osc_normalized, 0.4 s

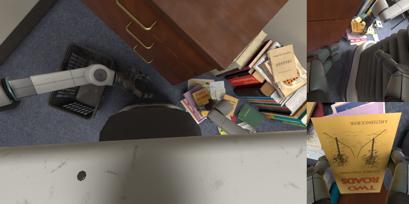R 216 -393 144, 0 0 -100, -39 92 0, 105, tips 0 -60 146, 12 61 147, -12 61 147. L 341 3 432, -19 -78 -60, -87 -15 46, 78, tips 0 48 145, 12 -47 147, -12 -47 147. Camera 298 -4 1079, -5 -2 -100, -5 -100 3

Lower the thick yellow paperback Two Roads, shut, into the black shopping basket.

[0.042, 0.000, 0.238, -0.003, -0.022, 0.000, -0.43, 0.000, 0.000, 0.000, 0.000, 0.000, 0.000, 0.000, 0.000, 0.000, 0.014, -0.002, 0.250, -0.001, -0.025, -0.001, -0.24, 0.000, 0.000, 0.000, 0.000, 0.000, 0.000, 0.000, 0.000, 0.000]
